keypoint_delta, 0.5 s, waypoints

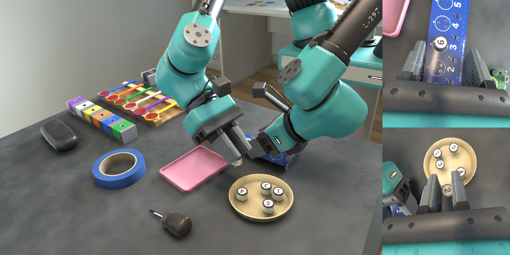R 43 350 470, 50 65 -58, -76 0 -65, 18. L 104 407 576, -59 64 50, 65 1 76, 59. Camera 433, -6 52 85, 99 11 0

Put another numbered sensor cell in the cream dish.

R524518438492499491505499503 L500508501493502491507502508
